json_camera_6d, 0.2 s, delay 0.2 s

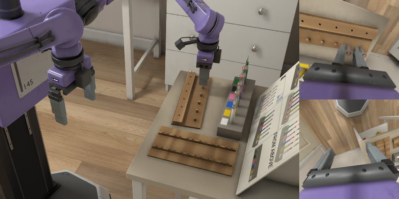R -174 16 969, 1 78 63, 52 -54 66, 94. L 182 -69 1372, 1 78 63, 25 -61 75, 26. Base. Camera 856, -1 -78 -63
{"right": {"position": [-0.174, 0.016, 0.969], "rotation": [-0.851, -0.326, 0.411, 0.525, -0.537, 0.660], "gripper": 0.094}, "left": {"position": [0.182, -0.069, 1.372], "rotation": [-0.969, -0.153, 0.196, 0.249, -0.612, 0.751], "gripper": 0.026}, "base": [0.000, 0.000, 0.000]}

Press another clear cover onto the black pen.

{"right": {"position": [-0.174, 0.016, 0.969], "rotation": [-0.851, -0.326, 0.411, 0.525, -0.538, 0.660], "gripper": 0.094}, "left": {"position": [0.182, -0.068, 1.373], "rotation": [-0.969, -0.151, 0.198, 0.249, -0.611, 0.752], "gripper": 0.000}, "base": [0.000, 0.000, 0.000]}
